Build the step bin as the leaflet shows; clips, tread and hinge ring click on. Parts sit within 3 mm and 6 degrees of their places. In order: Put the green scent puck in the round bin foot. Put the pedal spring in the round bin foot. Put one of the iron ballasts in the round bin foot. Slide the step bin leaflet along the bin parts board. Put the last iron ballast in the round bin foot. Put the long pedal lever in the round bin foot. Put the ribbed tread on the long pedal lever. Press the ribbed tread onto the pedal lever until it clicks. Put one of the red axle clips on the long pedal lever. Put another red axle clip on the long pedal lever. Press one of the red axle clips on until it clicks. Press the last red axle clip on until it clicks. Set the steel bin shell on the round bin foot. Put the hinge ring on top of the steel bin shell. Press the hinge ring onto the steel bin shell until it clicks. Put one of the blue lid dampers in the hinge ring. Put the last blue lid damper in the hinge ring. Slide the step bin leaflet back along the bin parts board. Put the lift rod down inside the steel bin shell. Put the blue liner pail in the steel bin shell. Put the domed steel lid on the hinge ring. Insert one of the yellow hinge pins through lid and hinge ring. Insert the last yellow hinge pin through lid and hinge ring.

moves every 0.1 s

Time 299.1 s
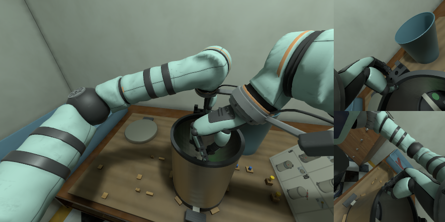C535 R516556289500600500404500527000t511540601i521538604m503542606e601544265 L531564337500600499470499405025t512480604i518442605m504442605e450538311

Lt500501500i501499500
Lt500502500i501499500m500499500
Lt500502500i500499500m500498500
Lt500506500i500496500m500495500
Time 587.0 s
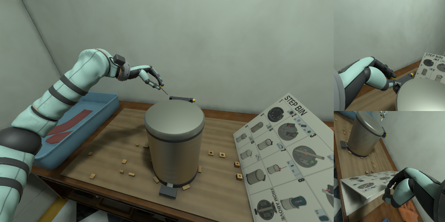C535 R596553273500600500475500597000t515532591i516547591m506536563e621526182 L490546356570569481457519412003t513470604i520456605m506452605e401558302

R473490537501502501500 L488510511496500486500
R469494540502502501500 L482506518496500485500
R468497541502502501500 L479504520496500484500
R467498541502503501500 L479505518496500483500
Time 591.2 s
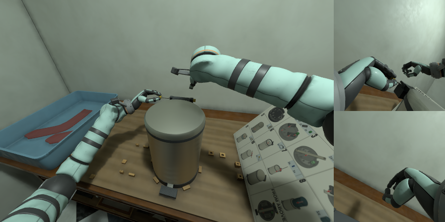C535 R523555373485591539538469587000t515532591i516547591m506536563e569533278 L488562365597495474476526406003t513470604i520456605m506452605e413598291

hold
L503497498
L506497498
L506498498
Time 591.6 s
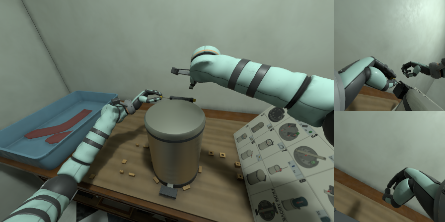C535 R523555373485591539538469587000t515532591i516547591m506536563e569533278 L489562364596494474477526406003t513470604i520456605m506452605e414598291

L506498497
hold
hold
hold
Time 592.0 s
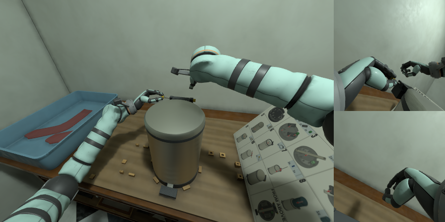C535 R523555373485591539538469587000t515532591i516547591m506536563e569533278 L490562364596494474477526406003t513470604i520456605m506452605e414598292

L503499497
L507499496
L508498496
L507498497
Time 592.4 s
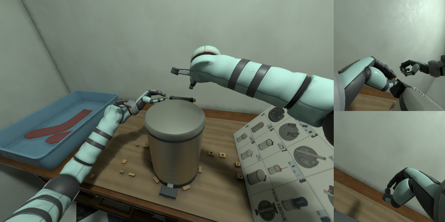C535 R523555373485591539538469587000t515532591i516547591m506536563e569533278 L493562363596494474477526406003t513470604i520456605m506452605e415599292

L504498497
hold
hold
hold
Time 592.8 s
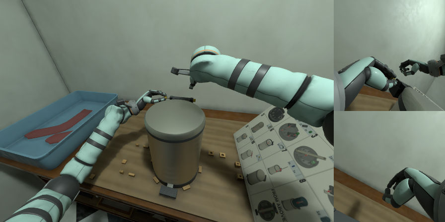C535 R523555373485591539538469587000t515532591i516547591m506536563e569533278 L493562363596494474477526406003t513470604i520456605m506452605e415599292

L505498497
L508498496
L510498496
L509498496
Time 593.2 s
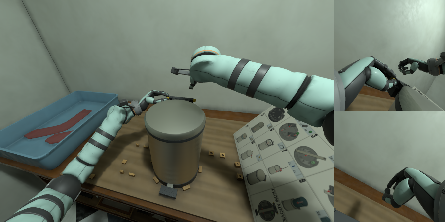C535 R523555373485591539538469587000t515532591i516547591m506536563e569533278 L496562362596494474477526406003t513470604i520456605m506452605e416599292

L506498496
hold
hold
hold
Lt501492498i500502499m499506498
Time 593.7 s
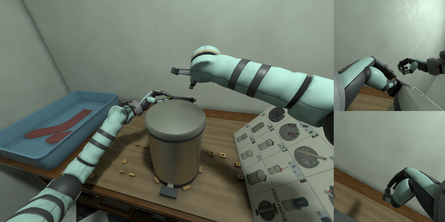C535 R523555373485591539538469587000t515532591i516547591m506536563e569533278 L497562362597494474477526406003t513470604i520456605m506452605e417599292

Lt500497500i500501500m500502500
Lt500501500i500499500m500499500
Lt500501500i500498500
Lt500502500i500498500m500498500
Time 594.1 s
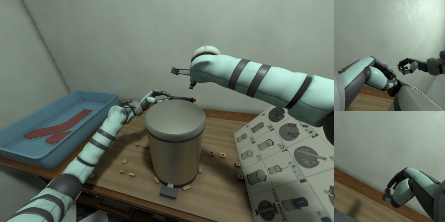C535 R523555373485591539538469587000t515532591i516547591m506536563e570533278 L497562362596494474477526406005t513471604i520455606m506451605e417599292

Lt500503500i500497500m500497501
L502498498t500506500i500493500m500493501
Lt500507500i499487499m500490501
Lt500504500i499490499
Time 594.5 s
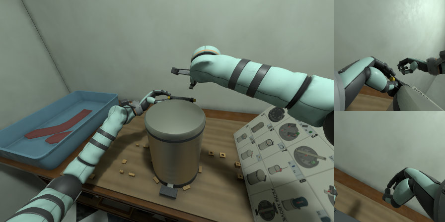C535 R523555373485591539538469587000t515532591i516547591m506536563e569533278 L497562362596494474477526406013t513475604i520451605m506447605e417599292

Li500494500m500497500
Li500499500m500501500
hold
Li500501500
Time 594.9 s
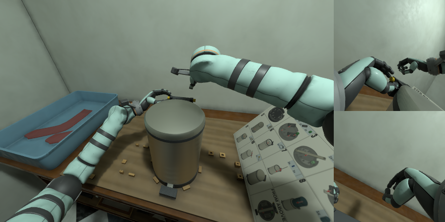C535 R523555373485591539538469587000t515532591i516547591m506536563e569533278 L497562362596494474477526406022t513478604i520443605m506443605e417599292

hold
hold
R505483495t500494500i499506500 L490499501t500502500i500498500m500498500
R510468490t499489500i498511500e506483494 L480499503
R520469481t499489500i498511500 L476497502
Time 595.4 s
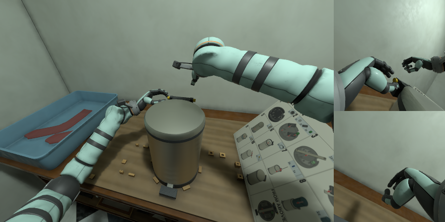C535 R525548371485591539538469587004t515528591i515552591m506536563e571529276 L493562363596494474477526406024t513479604i520442605m506442605e415599291

R530475472i499507500 L474495499
R536479469 L469490493
R537481469 L463485489
R534483471 L462483488
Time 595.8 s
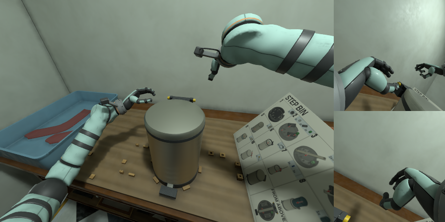C535 R539539359484590540538468587014t514521591i514558591m506536563e588524268 L478559361597494475477526406025t513480604i520441605m506442605e406598288

R530484473 L465485489500500500500
R524488479 L473488491
R518491485 L481491494
R510495492 L491495497
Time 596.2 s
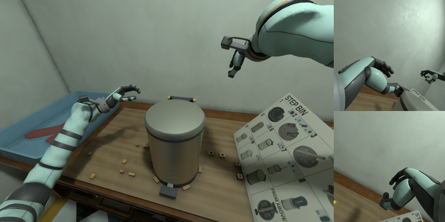C535 R549534351485590540538468587015t514520591i514558591m506536563e598522261 L466554358597495475477526406025t513480604i520441605m506442605e399595284

hold
hold
hold
hold
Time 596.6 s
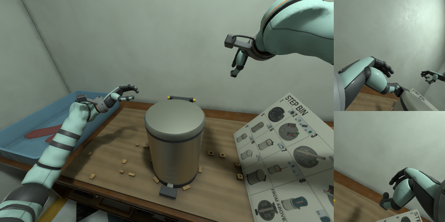C535 R550534350485591539538469587015t514520591i514558591m506536563e599522260 L465554358597494475477526406025t513480604i520441605m506442605e398595284

hold
R501498498 L501498498
hold
hold
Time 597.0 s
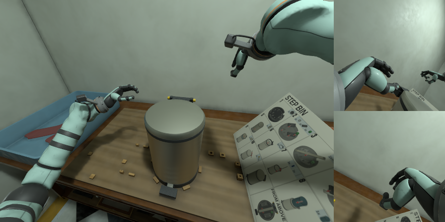C535 R550534350485591539538469587015t514520591i514558591m506536563e599521260 L465554358597494475477526406025t513480604i520441605m506442605e398595284

hold
hold
hold
hold
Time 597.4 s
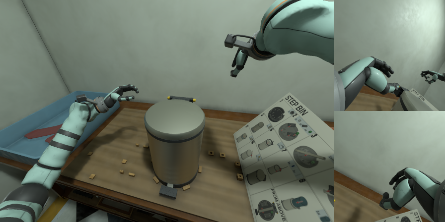C535 R550534350485591539538469587015t514520591i514558591m506536563e599521260 L465554358597494475477526406025t513480604i520441605m506442605e398595284

done
